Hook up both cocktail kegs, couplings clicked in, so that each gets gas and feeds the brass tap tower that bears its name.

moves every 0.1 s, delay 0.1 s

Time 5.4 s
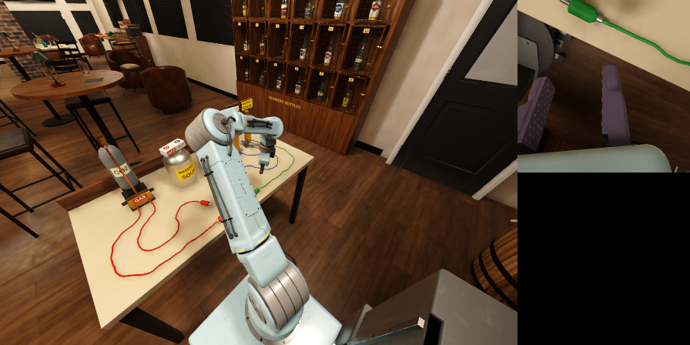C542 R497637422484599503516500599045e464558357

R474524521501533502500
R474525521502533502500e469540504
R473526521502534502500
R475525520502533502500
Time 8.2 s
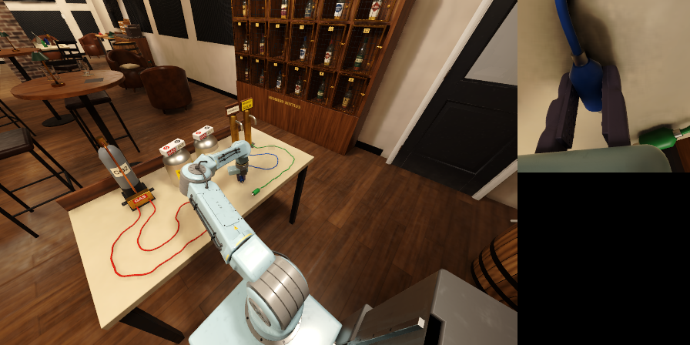C542 R473675438500600500596500528021e442605365

R496472507507498502500
R493459512513496504500
R490452518518493506500
R488447522521492508500e497468486
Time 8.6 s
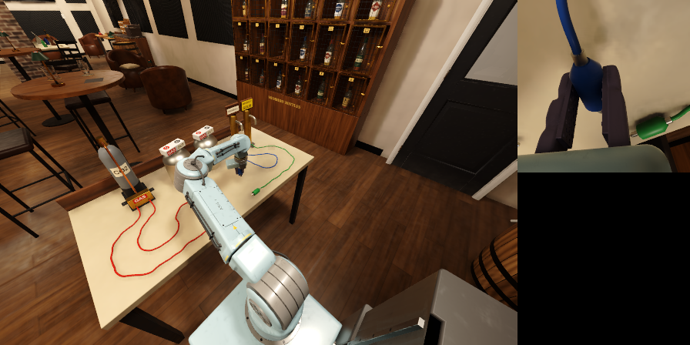C542 R471661442495599514595500533021e441598363

R487446523523492509500e499470487
R485448523522492509500e501472488
R483448523522492510500e504473490
R480449523523491512500e506475492
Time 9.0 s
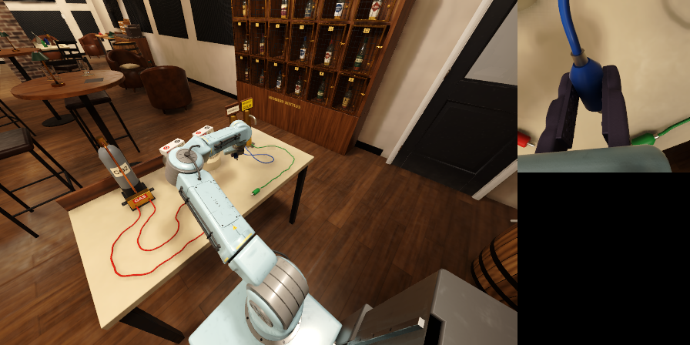C542 R465638452478587544590500544021e440585358

R478452522522490512500e507480495
R475452524522490513500e509484499
R472455524521490514500e510489502
R470458525520490514500e510495506
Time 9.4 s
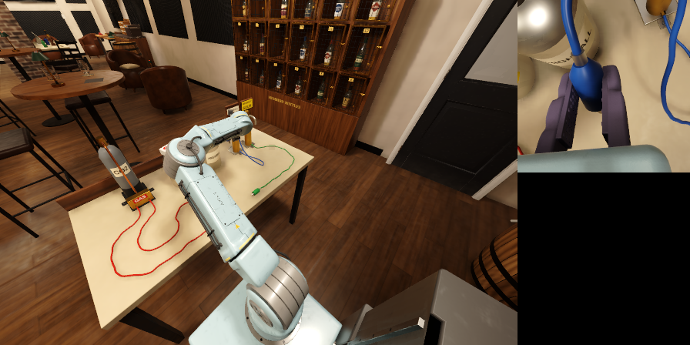C542 R454617462456563564583500556021e444576355

R469462525520490515500e511501510
R467471526519490516500e511509515
R466480526518490516500e511518520
R465490526517490516500e511526523
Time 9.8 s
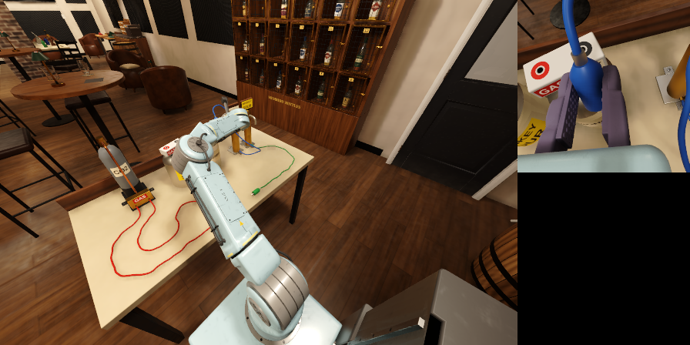C542 R440601473436531570573500568021e448576359

R468500524515491515500e513530524
R475506520511493512500e513530522
R481507515508495509500
R489506508504497505500
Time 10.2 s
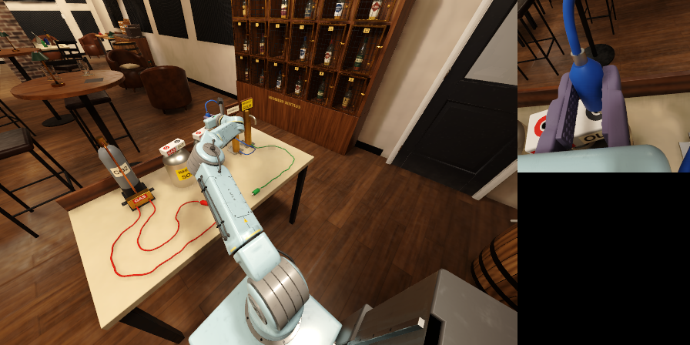C542 R428601483424503565565499576021e453587369

hold
R500501500
hold
hold
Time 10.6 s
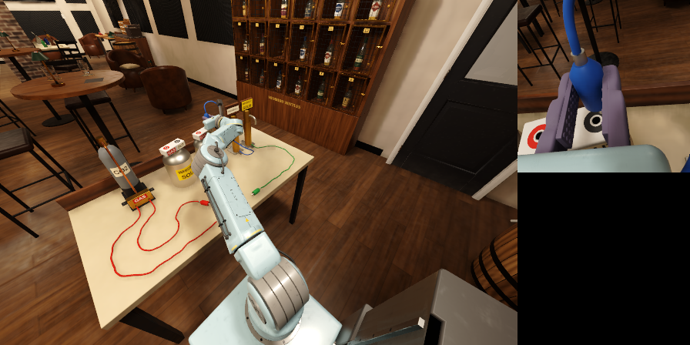C542 R426602484423500564564499577021e455591371

hold
hold
hold
R498504498
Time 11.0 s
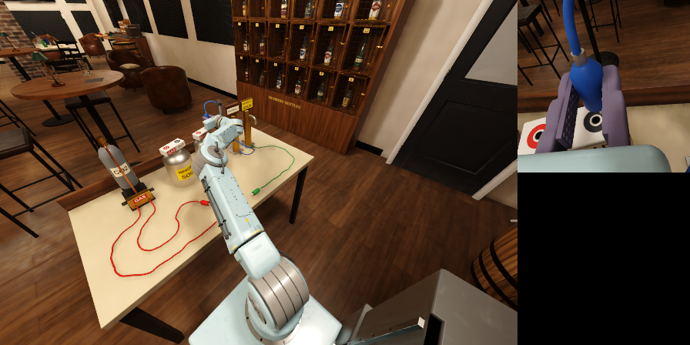C542 R426602484423500564564500577021e455591371

R495507497
R493508497
R495508497
R498509498
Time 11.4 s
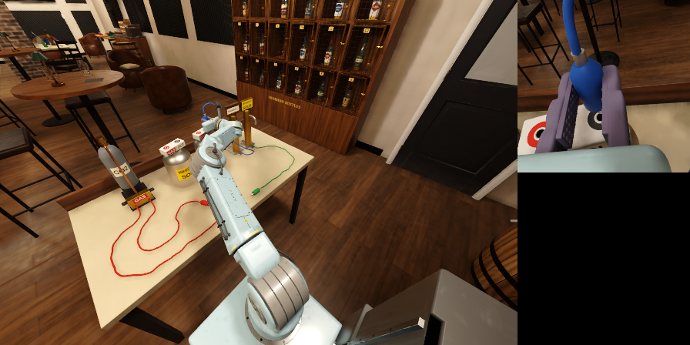C542 R424605483423500564564500577021e454591371

R499510499
R500512500
R500513500
R499517501e497512502
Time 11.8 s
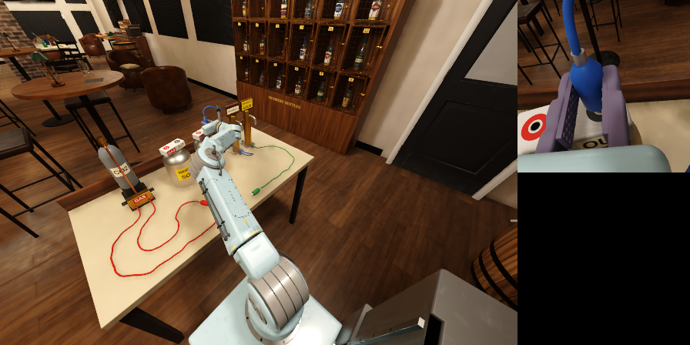C542 R424608483423499564564499577021e453593371

R499518500
R499522501
R499522501
hold
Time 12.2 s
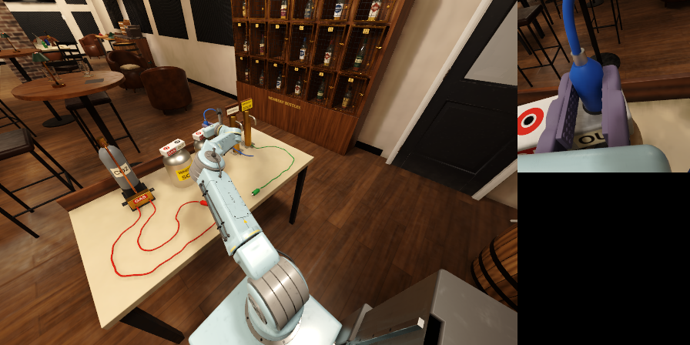C541 R424611483423497564564500577021e452596372

R499521501
R499514501
R499507501
R499502501
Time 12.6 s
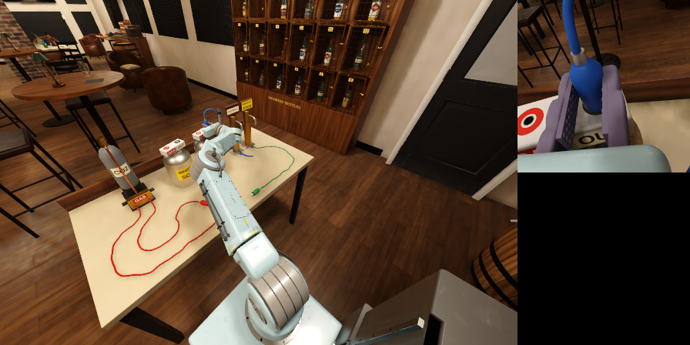C541 R424611483423498564564500577021e452596372

R499499500
R499498500
hold
hold
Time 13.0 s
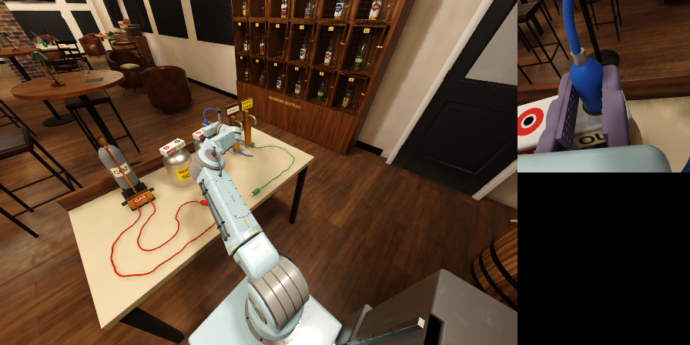C542 R424611483423500564564500577021e453594371

R499499500500500500513
R500500500
R500501501
R501501502
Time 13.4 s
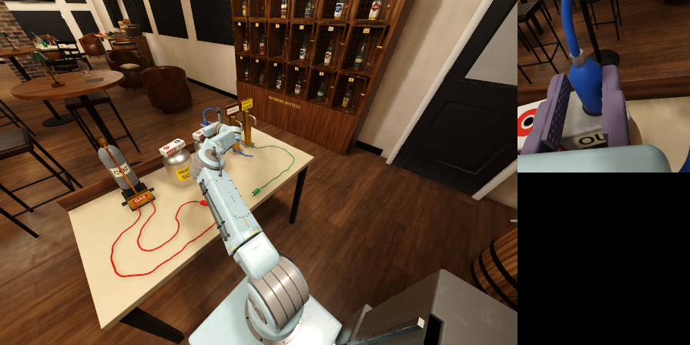C542 R424610483423500564564500577034e453594371

hold
hold
hold
R505501496
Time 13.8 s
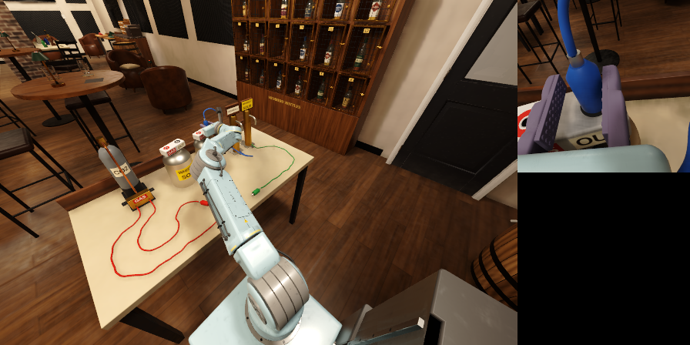C542 R424611483423500564564500577034e453595371

R511501491e494497496
R515499486e492494493
R517501481499499499500e490490489
R514504472495497494500e487486486
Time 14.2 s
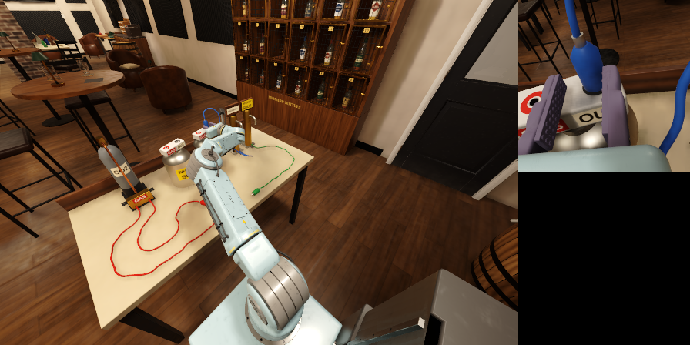C542 R429610478423500564564500577034e451593369

R508510464491495489503e484483482
R502520456489493485500e481484478
R499529449487492481505e478486475
R496534448486492479500e477490474
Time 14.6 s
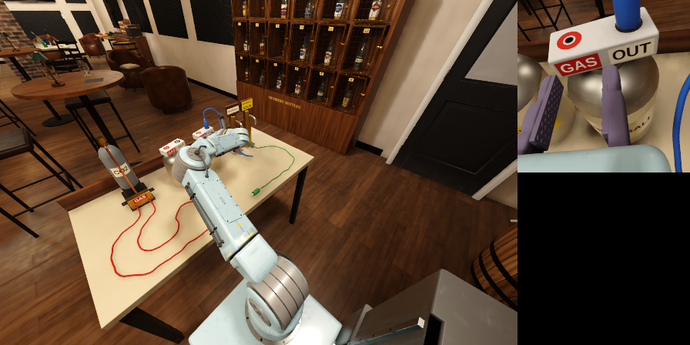C542 R433617462420522556557499582039e444586362

R494537447485492478500e478492474
R494538448486491478500e478493472
R495537446487491477500e478495472
R496536447488491476500e477498470
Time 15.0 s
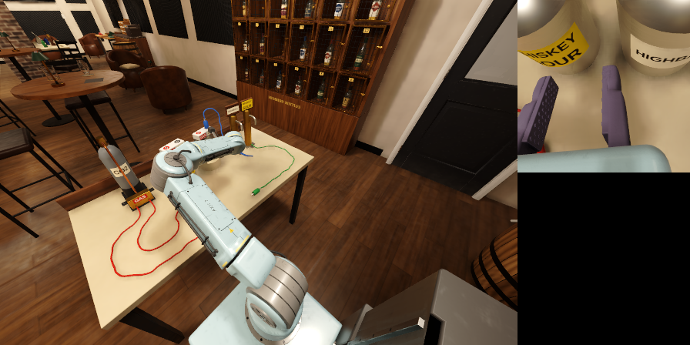C542 R431633439427556539547500588041e434583350

R496536447488492476503e476503468
R497537448489492476500
R497538449490492475500
R498535454492492477500
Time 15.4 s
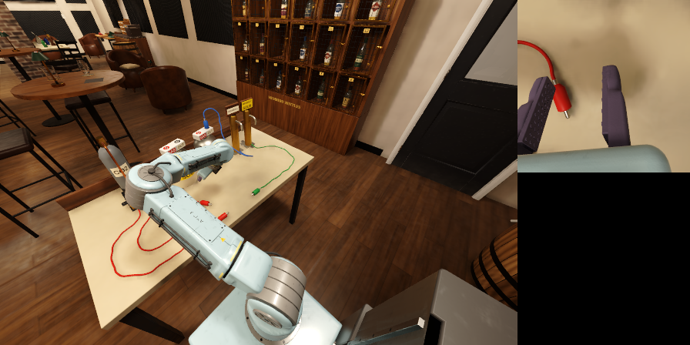C542 R429648416448583520536500593044e424583337

R498533459493493479500
R500528470494494483500
R500523480496496487500e487520483
R500513490498498493500
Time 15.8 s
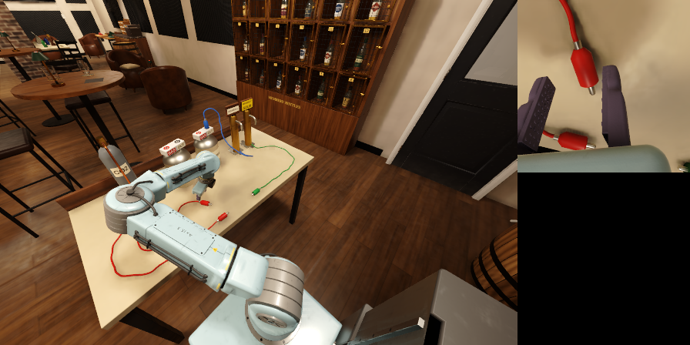C542 R429661401473596508526500597044e416590324

R499505496499499497500
hold
hold
R501506499499500497500
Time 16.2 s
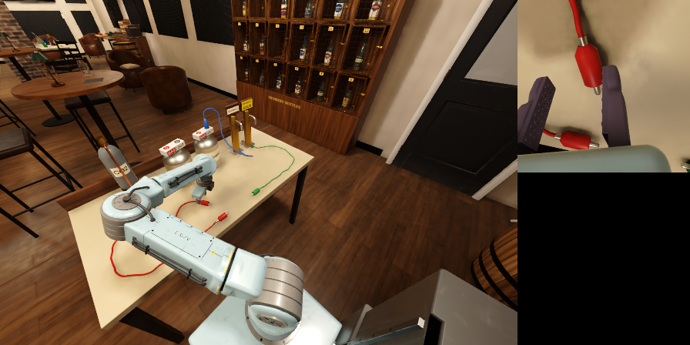C542 R429663399477597506525500597044e414593322

R502512498498499493500
R502515497497499489500
R502515497497500487500
R502515499497500488500
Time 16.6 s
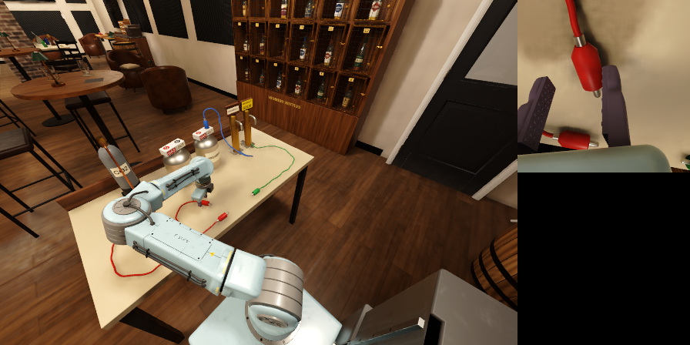C542 R430668398489599503524500597044e412598321

R502514500498500491500
R501511500
R499508499499500499460
R500504498500500500460
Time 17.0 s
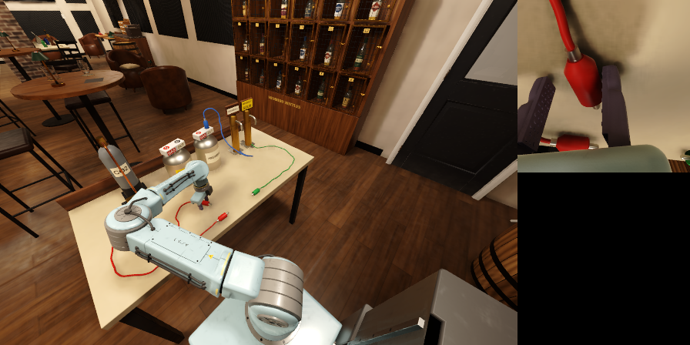C542 R430674398500600500524500597044e411605321

R500501497500500500460
R499500497500500500469
hold
R500500500
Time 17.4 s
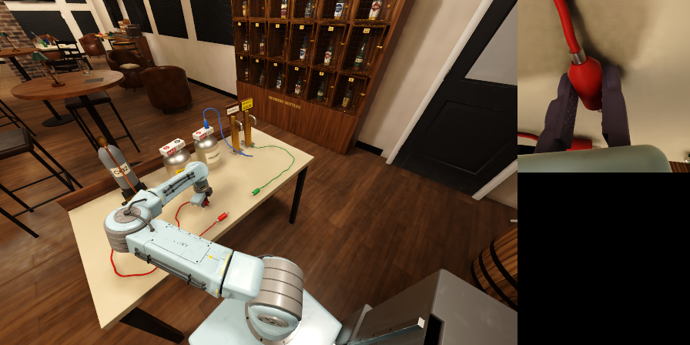C542 R430675397500600500524500597021e411605320

hold
hold
hold
hold
R498486502501500503500e501491499
